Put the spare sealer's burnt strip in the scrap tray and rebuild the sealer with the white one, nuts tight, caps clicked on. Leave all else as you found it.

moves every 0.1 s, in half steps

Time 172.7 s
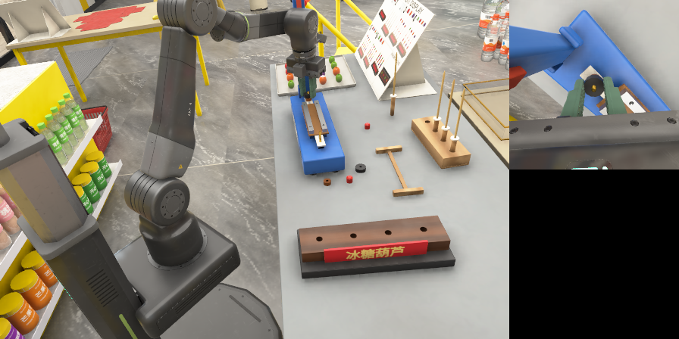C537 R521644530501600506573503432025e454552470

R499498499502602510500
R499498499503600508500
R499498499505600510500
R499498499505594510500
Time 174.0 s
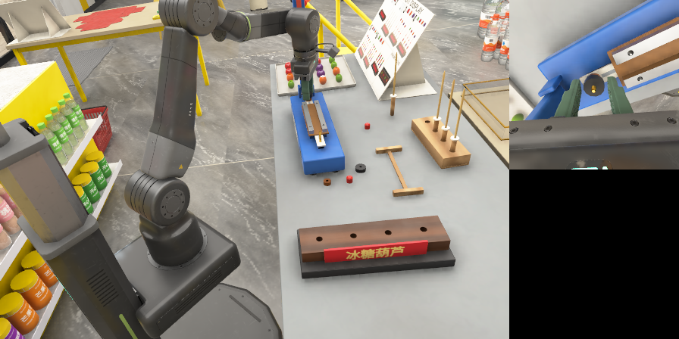C537 R521644530500600506464506407035e455552470

R499498499503494500500
R500500500501470499500
R500500500501442496500
R499498499501420493500
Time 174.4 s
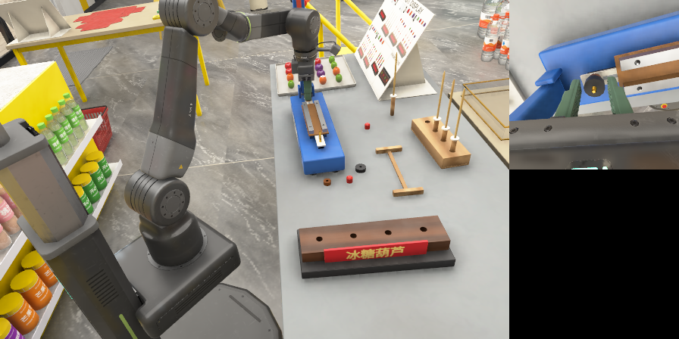C537 R521644530500600507493507400035e455552470

R497498497501408493500
R499498499500402492500
R500500500498400493500
R499498499500400494500
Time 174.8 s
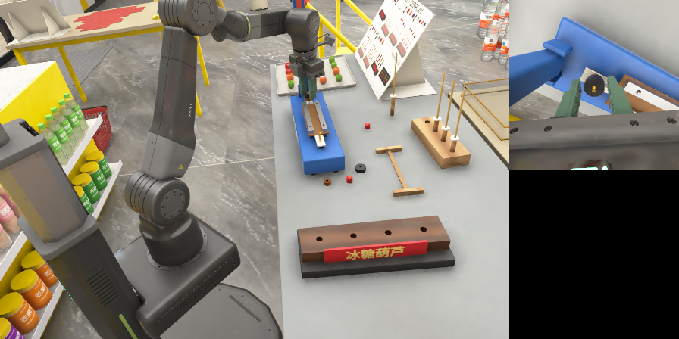C537 R521644530500600507562505422035e455552470

R499498499501400493500
R500498497501400493500
R499498499500400492500
R499500499500400492500
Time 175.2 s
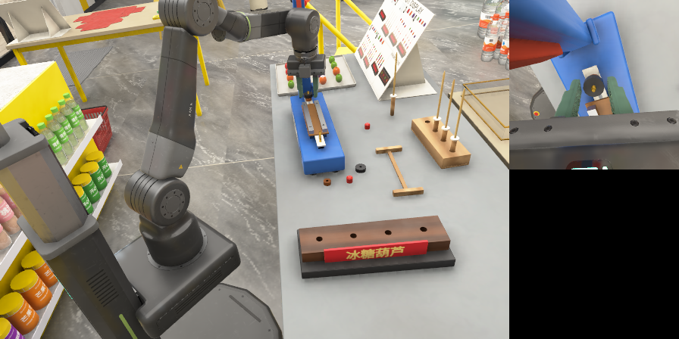C537 R521644530500600507599501486035e455552470

R499498499501400493500
R499498499500400494500
R499498499500400492500
R499500499500400492500
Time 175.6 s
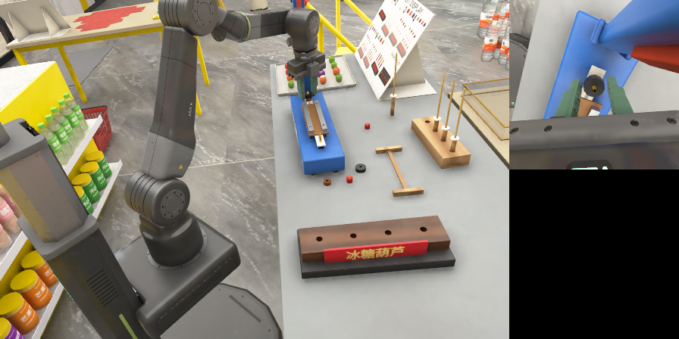C537 R521644530500600507582496557035e455552470

R499498499501400493500
R499498499500400494500
R500498497501400493500
R499500499501400493500
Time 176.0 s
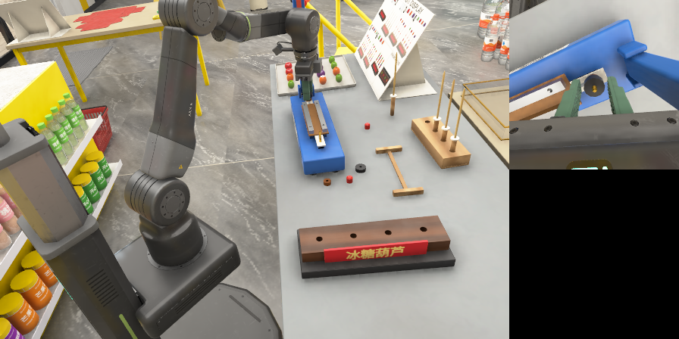C537 R521644530500600507520493598035e455552470

R499498499501402493500
R500498500501412493500
R501498499500428494500
R499498499500458497500
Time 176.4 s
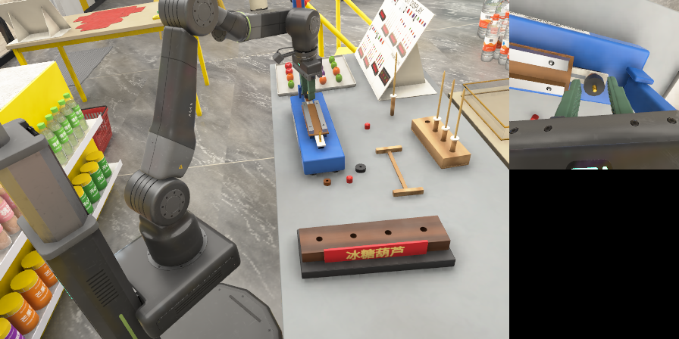C537 R521644530500600507461494592035e455552470

hold
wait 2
R500500497500500500465
hold
hold
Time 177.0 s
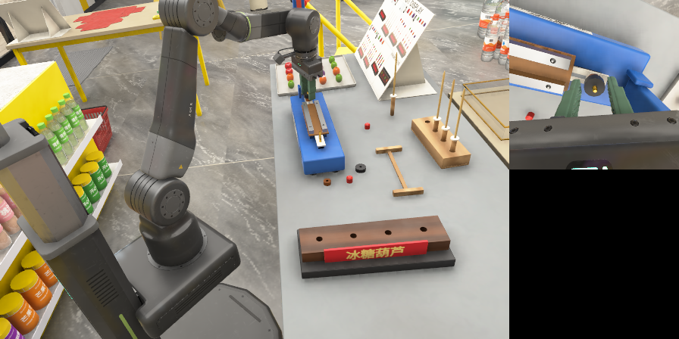C537 R521644530499600507459493591035e455552470

R499498499
hold
hold
R499498499500516500500
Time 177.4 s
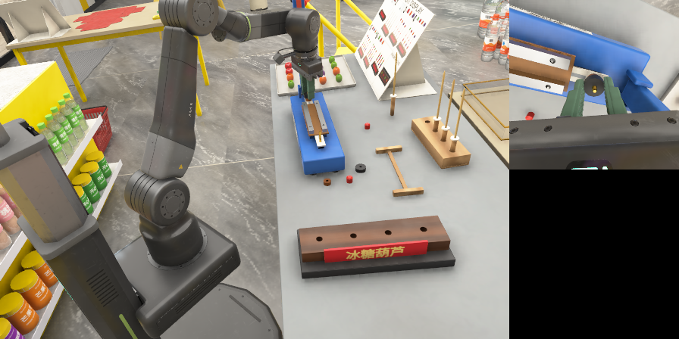C537 R521644530500600507461494592025e455552470

R499498499500544503500
R499498499500570506500
R499498499502588507500
R499498499502598507500
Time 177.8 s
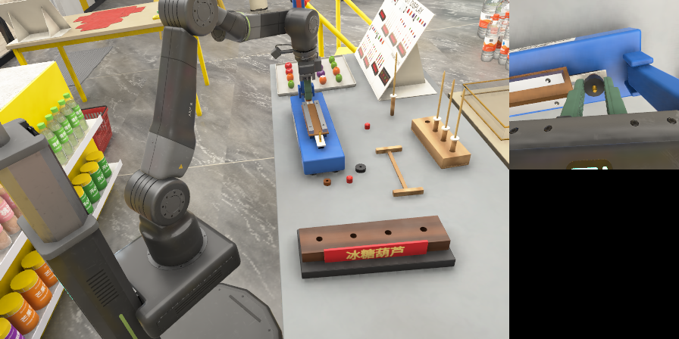C537 R521644530501600506515494599025e455552470

R499498499503600508500
R499498499503600508500
R499498499505600507500
R499498499503600506500
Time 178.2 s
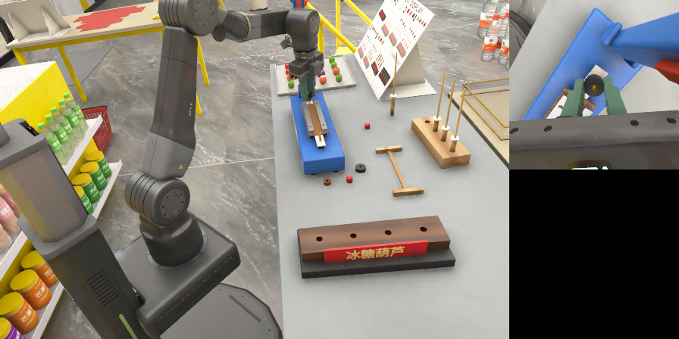C537 R521644530500600507579496562025e455552470

R499498499502600507500
R499498499500600508500
R499498499500600508500
R499498499500600508500
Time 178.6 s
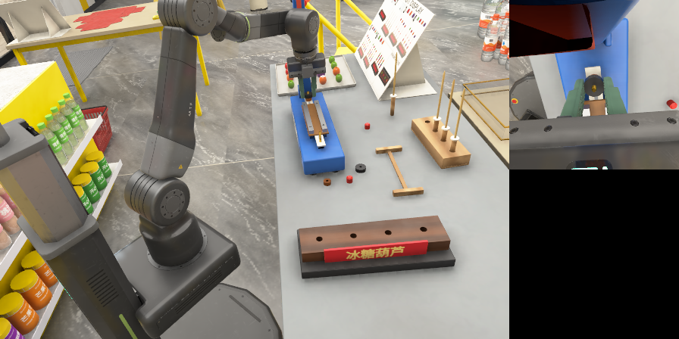C537 R521644530500600507600499500025e455552470

R499498499500600508500
R499498499500600508500
R499498499500600511500
R499498499503600511500
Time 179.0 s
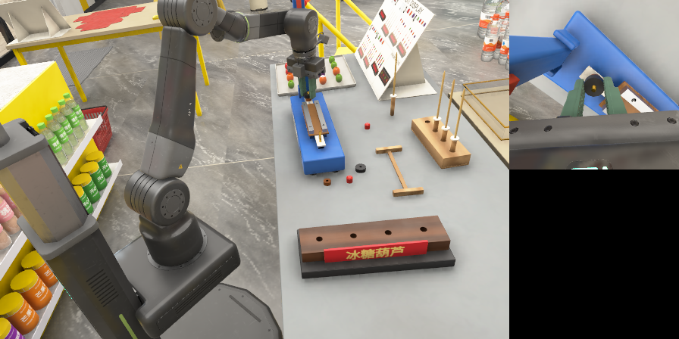C537 R521644530501600506567504426025e454552470

R499498499503602511500
R499498499502602510500
R499498499503600508500
R499498499505592507500
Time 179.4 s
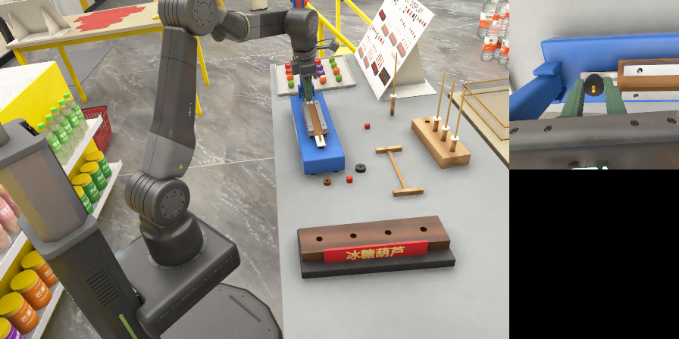C537 R521644530501600505498505400025e455552470

R499498499505582507500
R499498499503558506500
R499498499503526503500
hold
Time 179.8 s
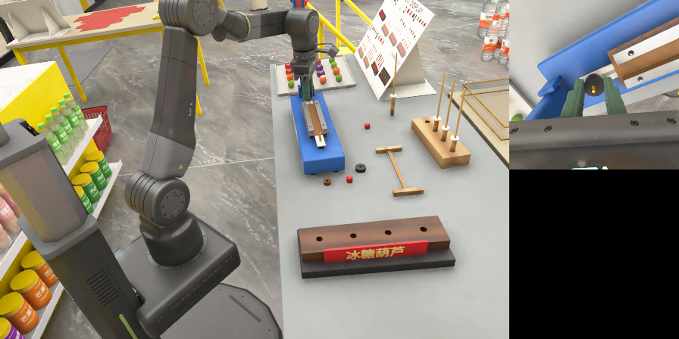C537 R521644530500600506464505407025e455552470

hold
R499498499503500500510
hold
hold
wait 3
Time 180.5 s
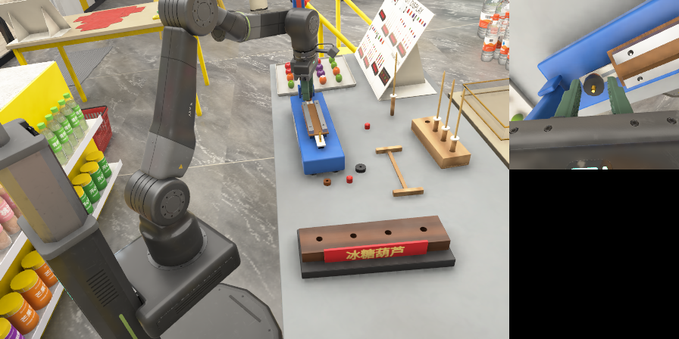C537 R521644530500600506464506407035e455552470

R500500500503496500500
R500500500501470499500
R500498497500442497500
R499498499500420494500
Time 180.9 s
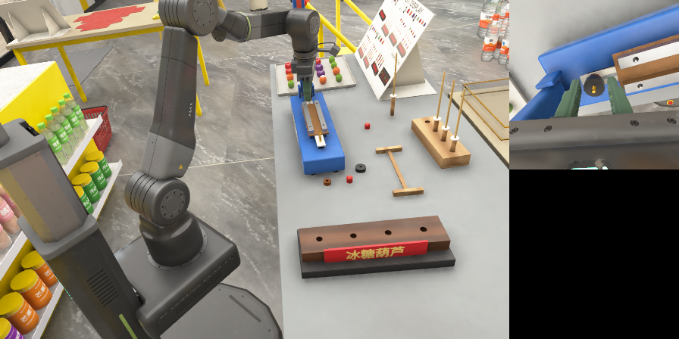C537 R521644530500600507485507401035e455552470

R499498499501406493500
R499498499501402493500
R499498499500400492500
R499498499500400492500
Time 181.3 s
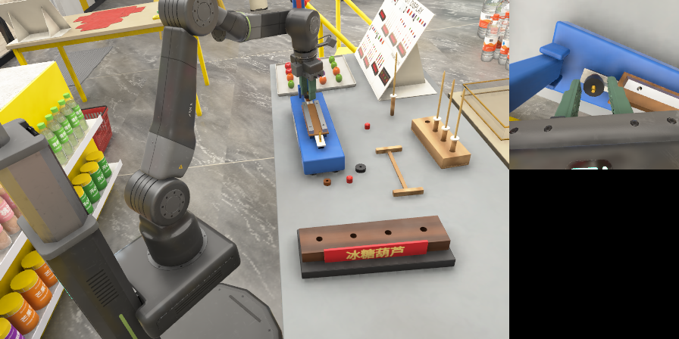C537 R521644530500600507555506417035e455552470

R499498499500400494500
R500500497500400494500
R499500499500400492500
R499498499500400492500
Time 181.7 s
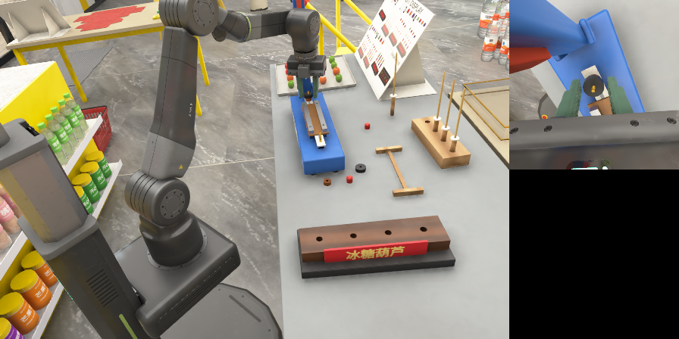C537 R521645530500600507597502477035e455552470

R499498499501400493500
R499498499501400493500
R499498499501400493500
R499498499500400492500
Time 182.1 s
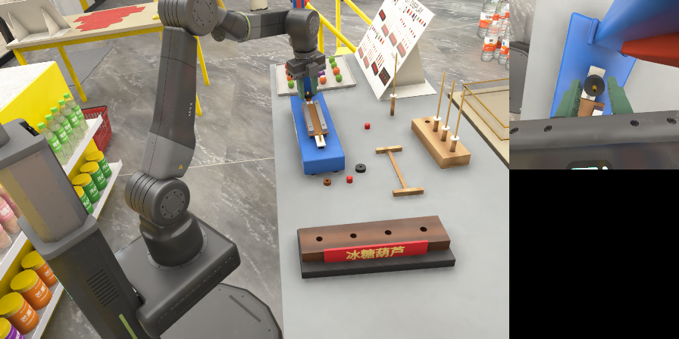C537 R521644530500600507587497550035e455552470

R500500497500400492500
R499498499500400494500
R499498499500400494500
R500498500501400493500
